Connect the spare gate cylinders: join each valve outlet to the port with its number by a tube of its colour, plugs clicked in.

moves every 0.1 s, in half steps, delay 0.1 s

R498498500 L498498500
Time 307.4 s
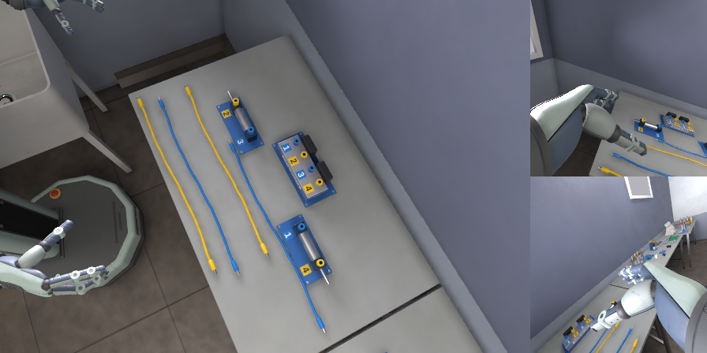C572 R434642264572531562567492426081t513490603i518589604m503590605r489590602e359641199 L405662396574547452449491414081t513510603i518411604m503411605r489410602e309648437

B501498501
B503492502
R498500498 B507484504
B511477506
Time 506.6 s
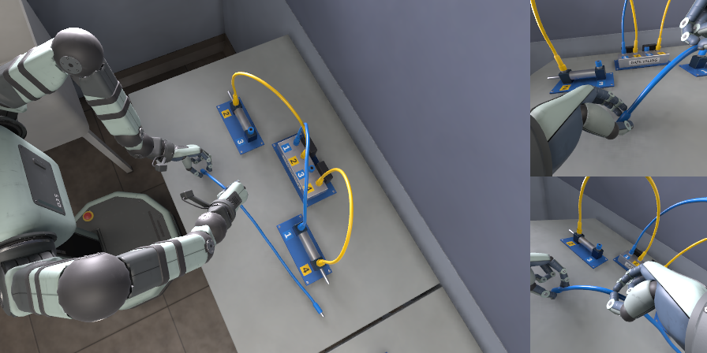C572 R486722311473590535579500561000t514531593i516543592m505538552r491537547e447627250 L466745333546573450427499432019t513476604i520445605m505445605r492466556e415645360

hold
hold
Lt500499500i500502500m500502500
Lt500497500
Lt501492498i500504499m500503499r500500498
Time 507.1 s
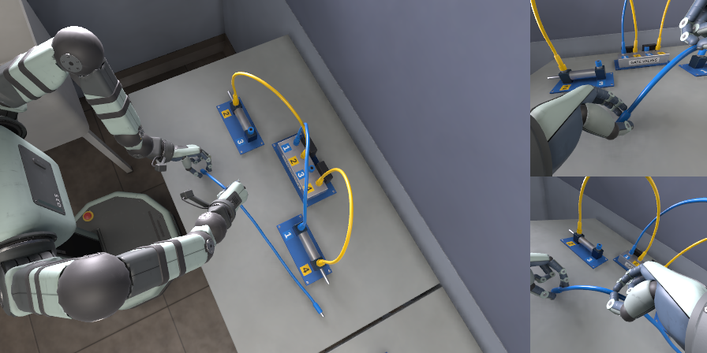C572 R486722311473590535579500561000t514531593i516543592m505538552r491537547e447627250 L466745333546573450427499432018t513476604i520446605m505446605r492466556e415645361

Lt500499500i500501500m500501500r500501500
hold
Lr500500501
hold
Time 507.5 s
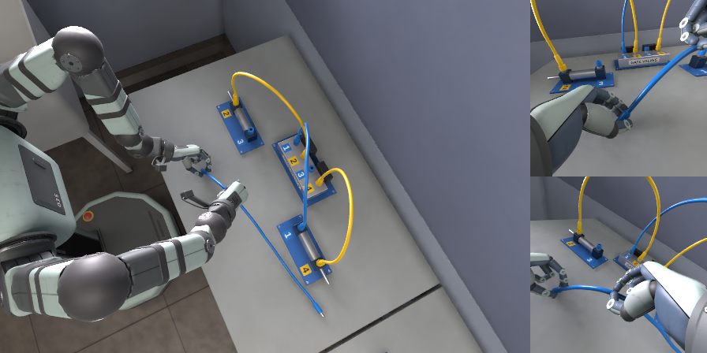C572 R486722311473590535579500561000t514531593i516543592m505538552r491537547e447627250 L466745333546573450427499432014t513474604i520447605m505447605r492467555e415645361

hold
Lt500497500i500504500m500503500
Lt500496500i500505500m500505500
Lt500496500i500506500m500505500
Lt500499500i500503500m500501500
Lt501492497i499504498m500503498r500500499
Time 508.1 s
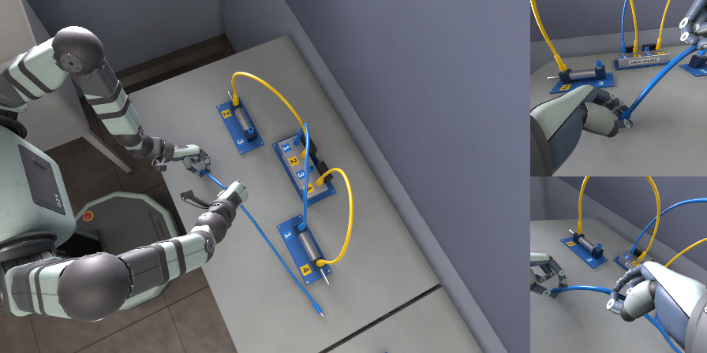C572 R486722311473590535579500561000t514531593i516543592m505538552r491537547e447627250 L466745333546573450427499432011t513473605i520450606m505450606r492466556e415645361

Lt502484494i498506497m500506496r500500497
Lt502479492i498509496m500509496
Lt502481493
Lr500500498
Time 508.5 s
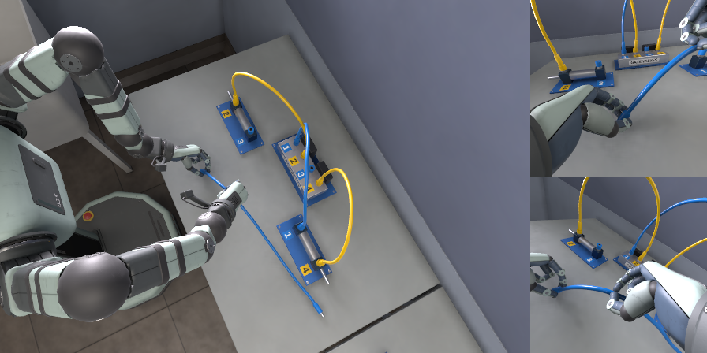C572 R486722311473590535579500561000t514531593i516543592m505538552r491537547e447627250 L466745333546573450427499432008t513471604i520451605m506450605r492466553e415645361

Lm499509496r500500498
Lr500500498
hold
Lr500500498
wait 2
Lt501491497i499505498m499505498
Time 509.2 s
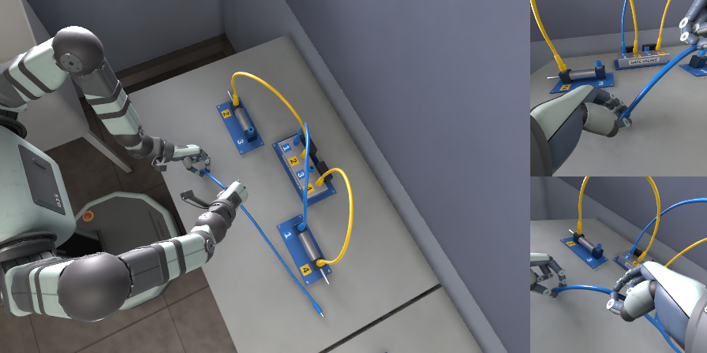C572 R486722311473590535579500561000t514531593i516543592m505538552r491537547e447627250 L466745333546573450427499432008t513471604i520451605m506450605r492466549e415645361

Lt500501500i500501500m500501500r500500501
Li500499500m500499500
Li500499500
Lt500500499i500499500m500498500
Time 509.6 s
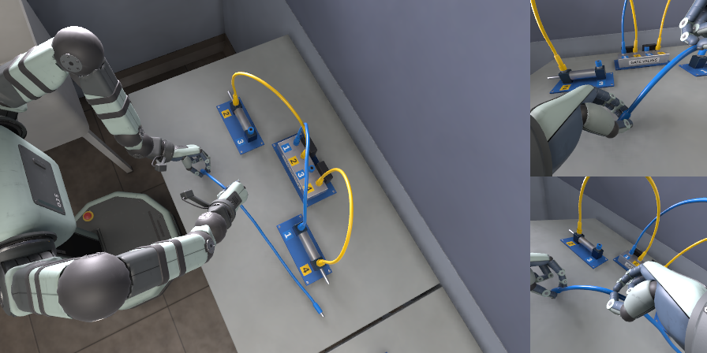C572 R486722311473590535579500561000t514531593i516543592m505538552r491537547e447627250 L466745333546573450427499432011t513474604i520450605m506449605r492466550e415645361

Lt500501500i500498500
Lt500504500i500495500m500495500
Li500496500m500496500
Lt500502500i500496500r500500502
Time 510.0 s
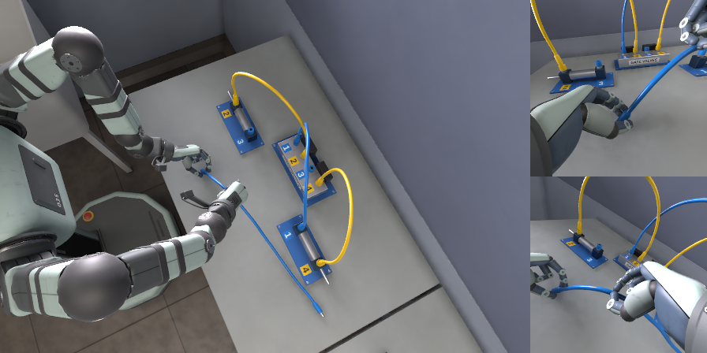C572 R486722311473590535579500561000t514531593i516543592m505538552r491537547e447627250 L466745333546573450427499432016t513475604i520447605m506446605r492466550e415645361

Lt500501500r500500503
L498498500500498498500r500500504
L496496502498498496500r500500503
L496496502496500496500m499500500r500500502
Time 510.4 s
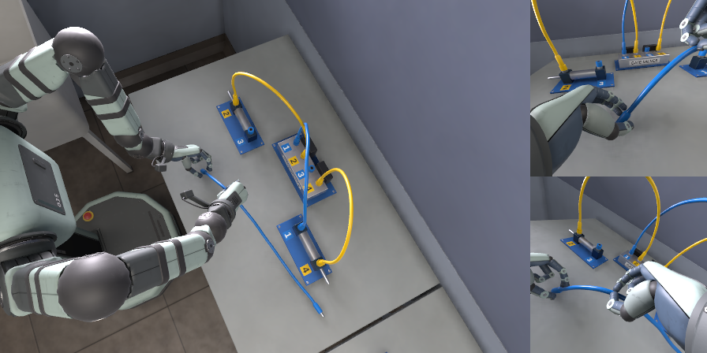C572 R486722311473590535579500561000t514531593i516543592m505538552r491537547e447627250 L466745333547573450427500431020t513477604i520444605m506444605r492466554e415645360

hold
Lr500500501
hold
hold
Lt500498500i500503500m500503500
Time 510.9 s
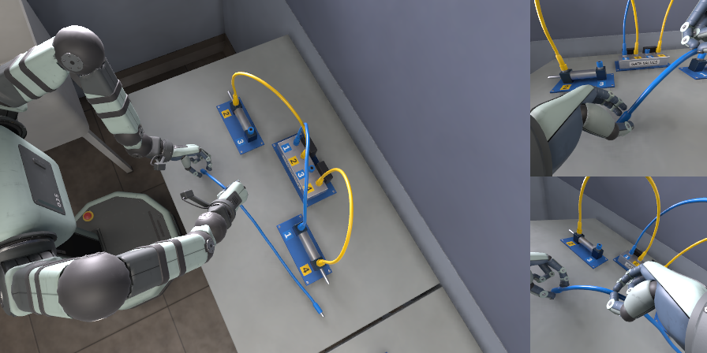C572 R486722311473590535579500561000t514531593i516543592m505538552r491537547e447627250 L466744333548571449427500432020t513477604i520444605m505444605r492466555e415646361

Lt500497499i500502499m500502499
Lt500500501i500501500m500501500
Lt500501500i500501500m500501500
Lt500497500i500502500m500502500r500500499
Lt500499500i500501500m500501500r500500501
Lt500497500i500501500m500501500r499500500
Lt500500501i500499500m500499500r500500501
hold
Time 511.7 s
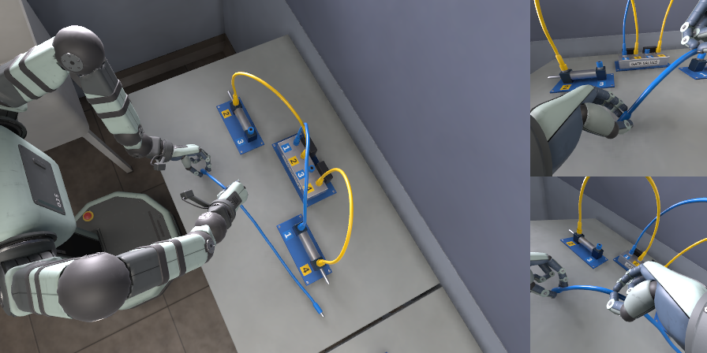C572 R486722311473590535579500561000t514531593i516543592m505538552r491537547e447627250 L466744333548571449427500432015t513474604i520447605m505447605r491466556e415646361

Lt500501500
hold
Lt500495499i500503500m500503500
Lt500494500i500504500m500505500
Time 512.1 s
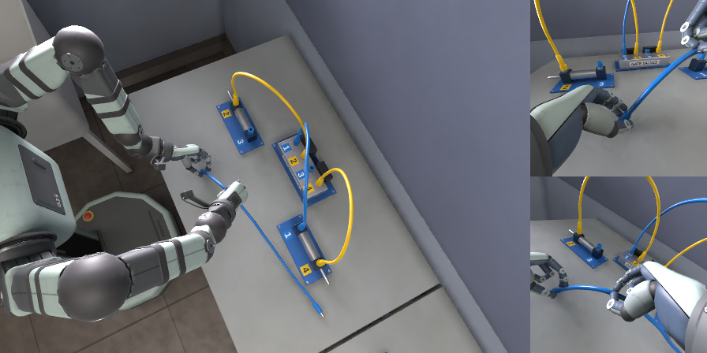C572 R486722311473590535579500561000t514531593i516543592m505538552r491537547e447627250 L466744333548571449427500432016t513475605i520446605m505447605r492466556e415646361

Lt500495500i500504500
Lt500499500i500501500m500501500
Lt501492497i499503499m500503498r500500499
Lt501485494i499506498m500507497r500500497
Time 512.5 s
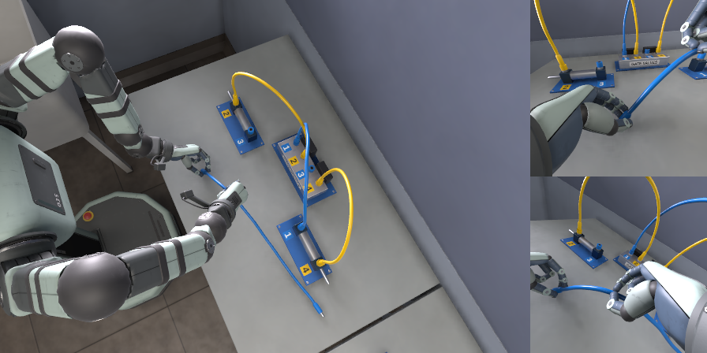C572 R486722311473590535579500561000t514531593i516543592m505538552r491537547e447627250 L466744333548571449427500432011t513472605i520449605m505449606r492466556e415646361

Lt502480492i498509497m500509496
Lm500509496
Li498510496m499510495r500500498
Lr500500498
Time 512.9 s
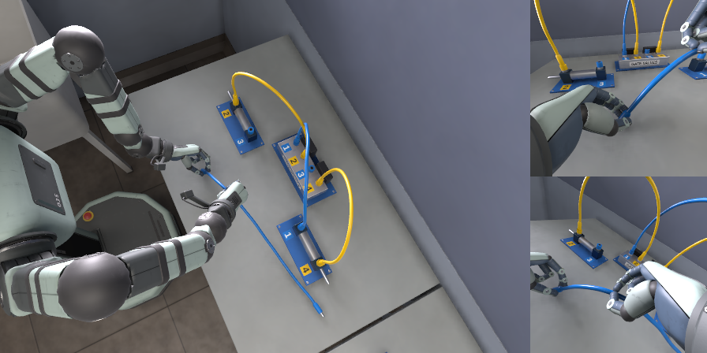C572 R486722311473590535579500561000t514531593i516543592m505538552r491537547e447627250 L466744333548571449427500432008t513470604i520449605m506449605r492466553e415646361

Lr500500498
hold
Lm500509496r500500498
hold
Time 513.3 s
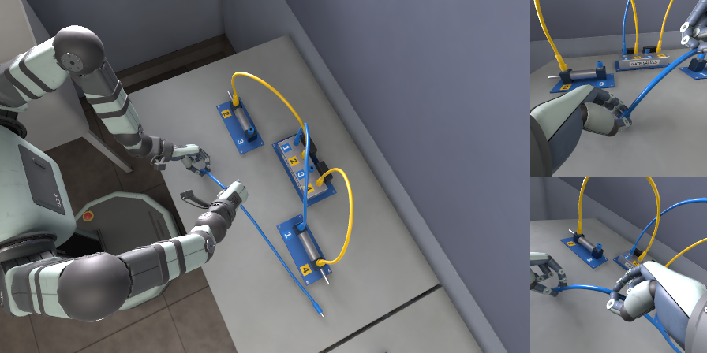C572 R486722311473590535579500561000t514531593i516543592m505538552r491537547e447627250 L466744333548571449427500432008t513470604i519449605m505450605r492466551e415646361

hold
Rt503517490i502487492m500500501 Li499509497r500499498
Rt502509500i500497504m500498510r500499500
Rt501492511i500520514m499504532r500498502
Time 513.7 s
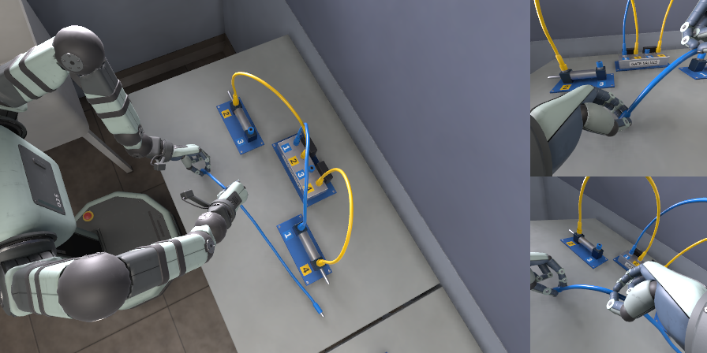C572 R486722311473590535579500561000t514531593i516543593m505538552r491537547e447627250 L466744333548571449427500432008t513470604i519450605m505450605r492466549e415646361

Rt499467511i501540512m499532549r500497505
Rt497457508i503542506m500554542r500499505 Lr500499499
Rt499470502i504528499r500499505
Rt499484498r500500505
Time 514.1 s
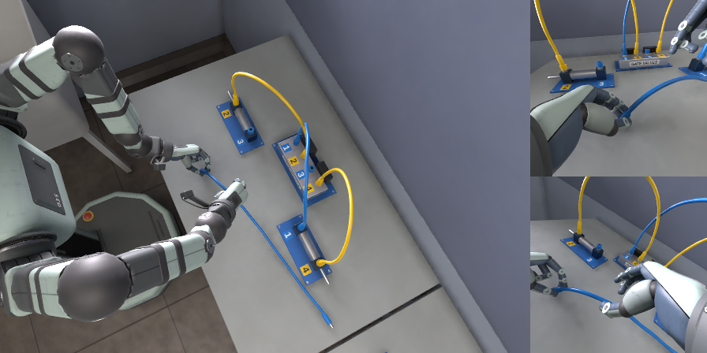C572 R486722311473590535579500561050t514506606i517578607m504561602r492534551e447627250 L466744333548571449427500432008t513470604i520449605m505450605r492465548e415646361

Rt500493498m501509499
Rr500500502
hold
hold
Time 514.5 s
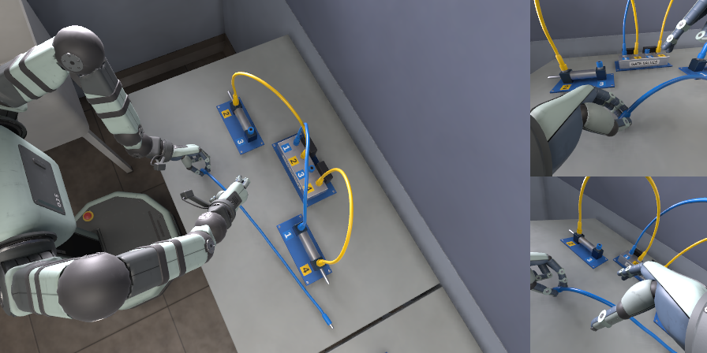C572 R486722311473590535579500561081t513490603i519587605m505589605r492534556e447627250 L466744333548571449427500432008t513470604i520449605m505450605r492464547e415646361

hold
hold
hold
hold
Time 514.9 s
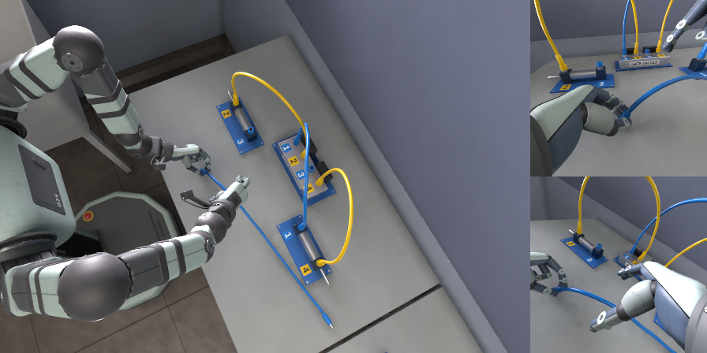C572 R486722311473590535579500561081t513489603i519587605m506589605r492534556e447627250 L466744333548571449427500432008t513470604i520449605m505450605r492464547e415646361

hold
R500488496t500507501i500498500m500498500 L496488500492502494500
R507478488t500511501i500494500m500494500 L496474502485506489500
R515474477502500500500t500513501i500492500m500491500 L494446508481508485500
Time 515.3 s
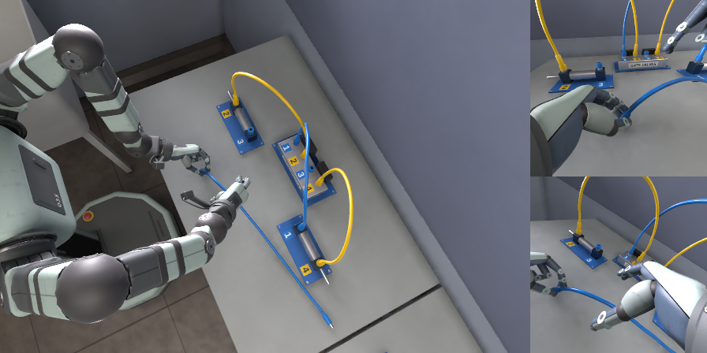C572 R486721310473590535579500561081t513493604i519585606m505588605r492534556e447626249 L466743333549568446426499432008t513470604i520449605m505450605r492464547e414645362

R524474465502500502500t500512500i501491499m500490500 L491420510477508483500
R531478458t499511500i501491499m500489500 L494404508477508483500
R537482454t499512500i500491500m500489500 L494400508477508483500
R537486452502500500500t500512500i500490500m500489500 L492402508479508483500
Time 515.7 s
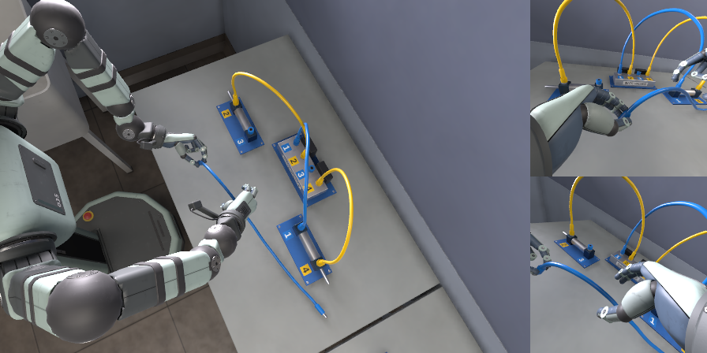C572 R492716303472589536579500561055t513507604i520574605m505576605r492534556e445625243 L465725335553553433422498437008t513470604i520449605m505450605r492464547e407637370

R537490450t500506500i500489500m500489500 L492402508479508483500
R537498450t500503500i500495500m500490500 L494402508479508485500
R537504450502500502500t500503500i500495500m500495500 L494400508479508485500
R537510450i500497500m500496500 L492404508481508485500
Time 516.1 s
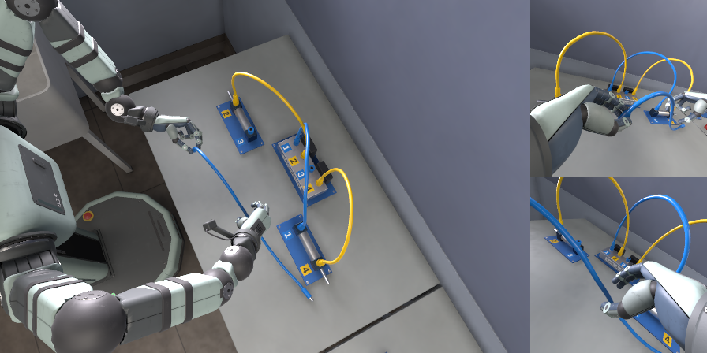C572 R501715292472589537579500561035t512515604i520564605m505563605r492534556e447628237 L464704336554535424419498442008t513470604i520449605m505450605r492464547e395630380

R537514450t500501500i500499500m500499500 L492406508481508485500
R537518450t501507499i500496500m500495499r500500498 L491402510479508485500
R537520450502502500500t500499500i500500501m500499500r500499500 L491404510479508485500
R541526446t500507499i500496500m500496499r500500499 L493408510481508483500
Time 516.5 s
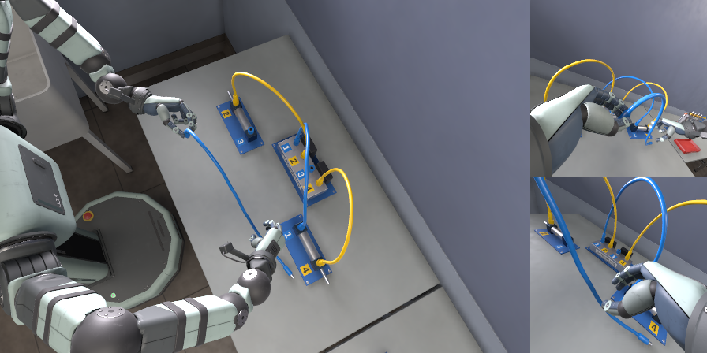C572 R509719281471588538579500561027t513520604i520560605m505559605r492534555e451635231 L463683337552517417415498447008t513470604i520449605m505450605r492464547e382624386

R548534439502500502500t500498500i500501500m500502500r500500501 L493416510481508485500
R550544435502500502500 L487452515486504491500
R548550437i500501500 L481492523
R535548454502500500500 L476520529
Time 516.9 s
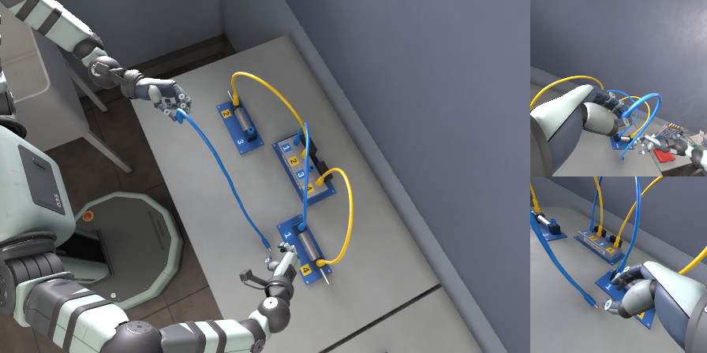C572 R519727268469587539579501561028t513519604i520560605m505560605r492534555e456647225 L461669340550504413413500450008t513470604i520449605m505450605r492464547e373622390

R520542473 L474532529500500498500
R507524488502502500500 L483522519
L492508508
R496498500
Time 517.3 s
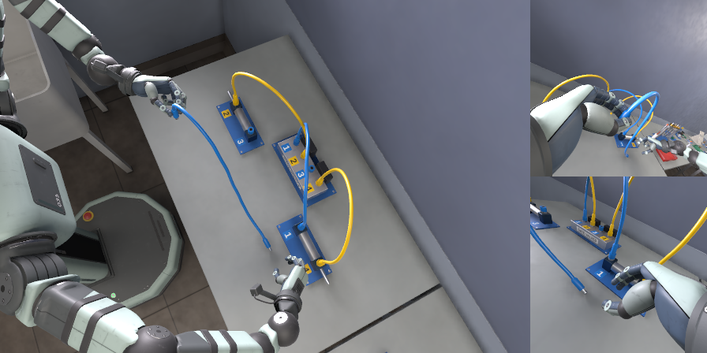C572 R524734262469586541580500560029t513518604i520560605m505561605r492534556e460659222 L458674345550503413413500450008t513470604i520449605m505450605r492464547e371628397

hold
hold
hold
hold
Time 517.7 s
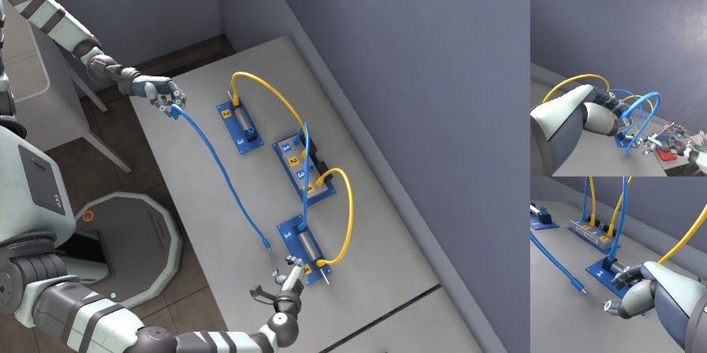C572 R524735262469586541580500560029t513518604i520560605m505561605r492534556e460659222 L457674344550503413413500450008t513470604i520449605m505450605r492464547e371628397

hold
hold
hold
hold
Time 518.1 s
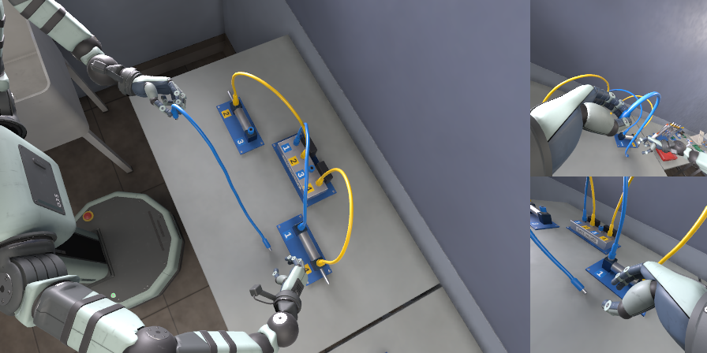C572 R524735262469586541580500560029t513518604i520560605m505561605r492534556e460659222 L457674345550504413413500450008t513470604i520449605m505450605r492464547e371628397

hold
hold
hold
hold
